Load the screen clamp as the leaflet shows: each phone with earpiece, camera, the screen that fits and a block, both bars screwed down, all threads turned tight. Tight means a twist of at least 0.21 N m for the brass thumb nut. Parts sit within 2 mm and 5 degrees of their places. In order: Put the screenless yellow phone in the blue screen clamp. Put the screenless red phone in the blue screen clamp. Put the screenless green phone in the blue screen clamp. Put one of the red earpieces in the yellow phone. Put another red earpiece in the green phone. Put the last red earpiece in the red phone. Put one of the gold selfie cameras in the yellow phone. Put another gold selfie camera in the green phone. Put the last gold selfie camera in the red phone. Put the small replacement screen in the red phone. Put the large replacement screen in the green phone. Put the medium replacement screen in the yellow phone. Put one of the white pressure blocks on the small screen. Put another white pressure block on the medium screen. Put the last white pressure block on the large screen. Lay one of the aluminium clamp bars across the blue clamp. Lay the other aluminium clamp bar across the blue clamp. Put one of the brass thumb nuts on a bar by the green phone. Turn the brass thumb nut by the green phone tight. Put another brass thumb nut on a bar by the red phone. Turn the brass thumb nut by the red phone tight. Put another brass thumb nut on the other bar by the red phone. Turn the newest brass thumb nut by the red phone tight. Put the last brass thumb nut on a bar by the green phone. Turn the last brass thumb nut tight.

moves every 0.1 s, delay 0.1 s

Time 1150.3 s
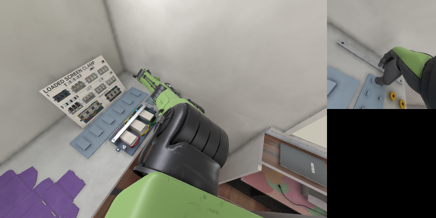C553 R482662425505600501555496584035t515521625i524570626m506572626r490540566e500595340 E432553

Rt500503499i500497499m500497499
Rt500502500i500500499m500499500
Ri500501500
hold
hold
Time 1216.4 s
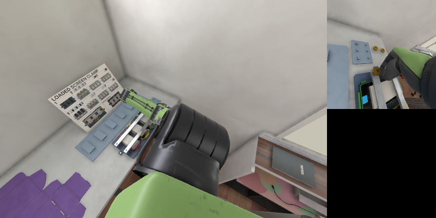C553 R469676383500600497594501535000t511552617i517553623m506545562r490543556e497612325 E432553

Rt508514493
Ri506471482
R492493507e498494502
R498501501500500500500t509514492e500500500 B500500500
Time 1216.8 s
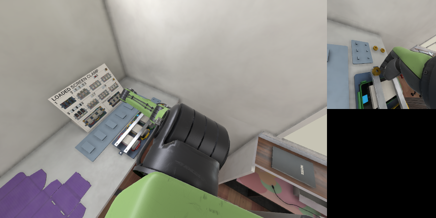C552 R469675383500600497594501534000t509553617i517554624m506545562r490543556e497612325 E432553

Ri506470482e500501500
Rt509516492i506469482
hold
R495500502
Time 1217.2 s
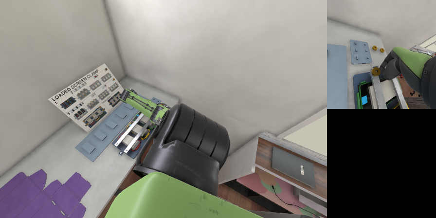C553 R470676382501600497594500534000t509553616i518551623m506545562r490543556e498612325 E432553

R495499502t508512494i505475487m500501499r500501498
R494494502t507505497i504483492m500501497e499494500
R495486502t507497501i503490497r500501498e499486500
R496481502t506490503i502498500m500501498r500501498e499481500
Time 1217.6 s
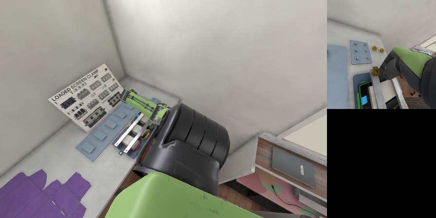C553 R470676382501600497594500534000t508552617i517551624m506546561r490544554e498612325 E432553

R496482502t505489505i501505502m500497514r500496512e499484501
R499491500t502490504e499493500
R500498500t502492503
R501500501t501497501i499501501
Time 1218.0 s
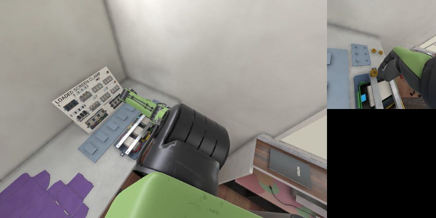C553 R469676382500600497594501534000t513541622i518556627m507543571r490540563e498612325 E432553

hold
Rt501500501i499499500
R500500499t501495501i499504499
R499500499t501487501i498512499
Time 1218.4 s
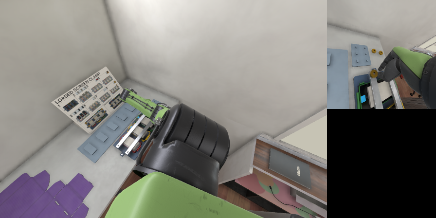C553 R469676382500600497594501534000t514538623i517557627m506543574r490540566e498612325 E432553

Rt500484500i498517499
Rt501489500i499511499
hold
hold
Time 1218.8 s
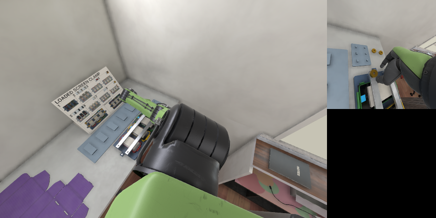C553 R469676382500600497594501534020t514523624i515572626m506543574r490540566e498612325 E432553

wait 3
R500499500
R500494500e500495500
R500486500e500487500
R501479500e500480500
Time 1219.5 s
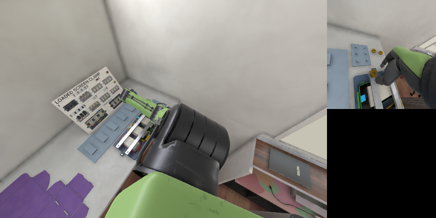C553 R469676382500600497594501534022t515521624i515572625m506543574r490540566e498612325 E432553

R501476499e500477500
R501478499e500477500
R500485500e499484500
R500494500
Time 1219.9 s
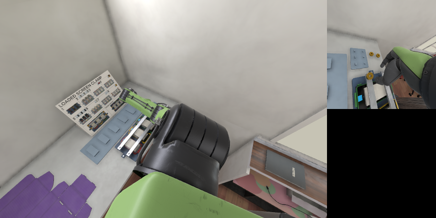C553 R469676382500600498594501534022t515521624i515572625m506543574r490540566e498612325 E432553

hold
hold
hold
R506504507500499500500t500498501i500502500
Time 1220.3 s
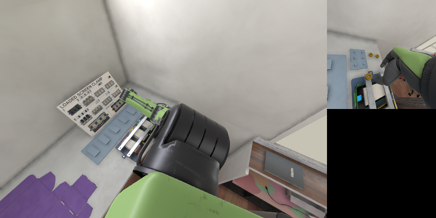C553 R469676382500600497594501534022t515521624i515572625m506543574r490540566e498612325 E432553

R514510515500498499500
R522515522500497499500
R527517526500497499500
R530518528501496500500
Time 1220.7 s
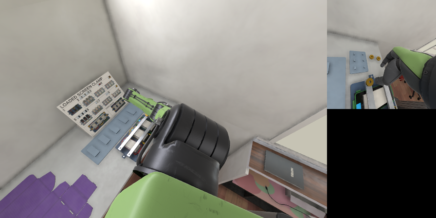C553 R474679388501600497593500537024t515519625i515574625m506543574r490540566e498610327 E432553

R532517527501495500500
R533515525501495500500
R533513523502495501500
R528510518502495501500
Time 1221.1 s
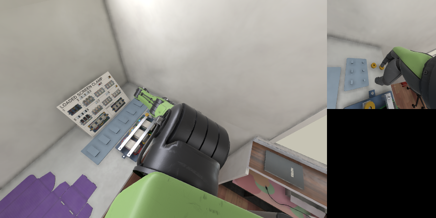C553 R487687399501600497591500542025t515519625i515574625m506543574r490540566e498606331 E432553

R522507513
R514503508501498500500
R508502504501498500500
R504501502
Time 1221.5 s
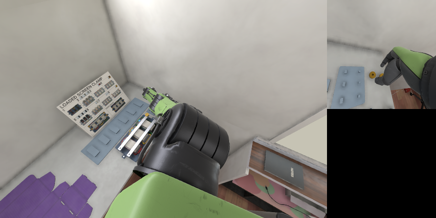C553 R497690405500600499588500547025t515519625i515574625m506543574r490540566e497603334 E432553

R502500501
hold
hold
R499499500
R498498500
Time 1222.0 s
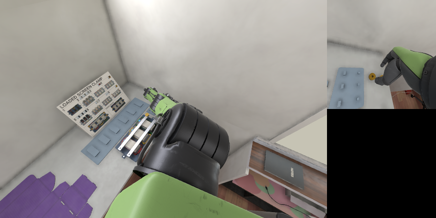C553 R498690405500600500588500548025t515519625i515574625m506543574r490540566e498603334 E432553

hold
hold
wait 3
R500502500
R500508500e501509500
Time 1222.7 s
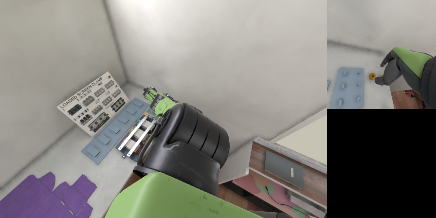C553 R497690405500600500588500548025t515519625i515574625m506543574r490540566e498603334 E432553

R500517500e500517500
R500524500e499522500
R499528500e498524500
R499527501e499524500
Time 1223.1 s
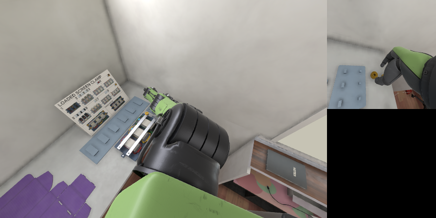C553 R497690405500600500588500548025t515519625i515574625m506543574r490540566e498603334 E432553

R499523501e501524500
R499515501e502520500
hold
hold
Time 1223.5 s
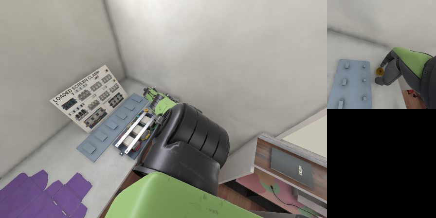C553 R497690405500600500588500548025t515519625i515574625m506543574r490540566e498603334 E432553

R501499499
hold
hold
Rt500507500i500494500
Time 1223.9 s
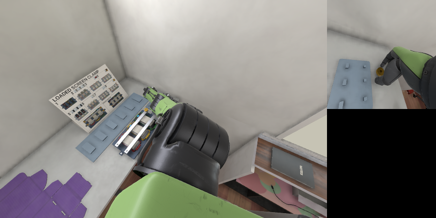C553 R497689406500600500588500548025t515519625i515574625m506543574r490540566e498603334 E432553

Ri500489500
Rt500507500i500495500
Rt500506500i500495500
Rt500504499i500497499
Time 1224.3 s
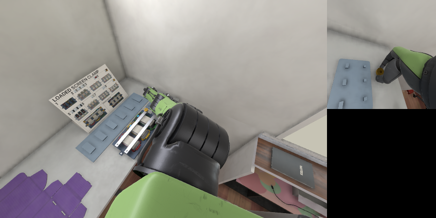C553 R497690406500600500588500548014t515526625i516567626m506543574r490540566e498603334 E432553

Rt500507498i500492498m500500498r500501498
Rt501510497i501489497m500500497r500500497
Rm500500497r500500497
Rm500500497r500500497
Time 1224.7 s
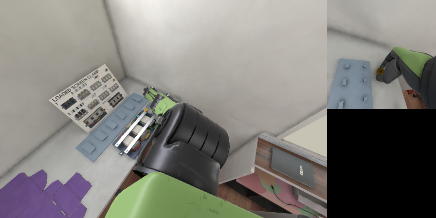C553 R497690405500600500588500548011t515528624i515565625m507543572r490540564e498603334 E432553

Rm500500497r500500497
Rm500500497r500500497
Rt500510498m500500497r500501497
hold
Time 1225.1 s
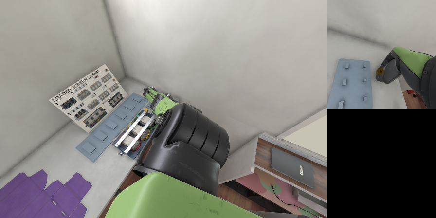C553 R497690406500600500588500548011t515528624i515565625m507544568r490540560e498603334 E432553

R500499500m500500497r500501497
R500493500e500493500
R500484500e500485500
R500476499m500501498r500501499e502479500
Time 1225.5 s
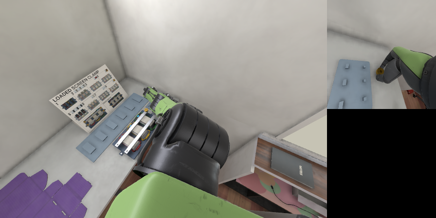C553 R497689406500600500588500548011t515528625i515565625m507544565r490542557e498604334 E432553

R500473498e502478499
R500474499e501477500
R500479499e499477500
R501488499e499485500
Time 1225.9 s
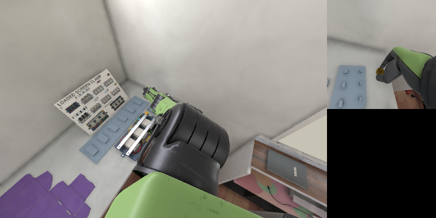C553 R497689406501600500588500548011t515528625i515565625m507545563r490543556e499604334 E432553

R500496499
hold
hold
hold
